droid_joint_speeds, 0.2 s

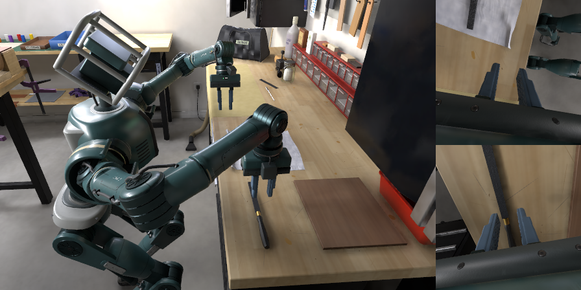R joints 128 50 -109 89 -67 100 -54, 468 -290 59, 0 1 -100, 100 2 0, 29. L joints 111 50 -79 102 -60 96 -30, 413 163 84, 0 -34 -94, -100 1 0, 28. Torso joints 223. Base. Camera 318 -839 564, 5 84 -55, 100 -7 0

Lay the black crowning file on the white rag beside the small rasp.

[0.01, 0.25, -0.01, -0.04, -0.13, 0.10, -0.26, 0.74, 0.00, 0.00, 0.00, 0.00, 0.00, 0.00, 0.00, 0.74, 0.000, 0.000, 0.000, 0.00]
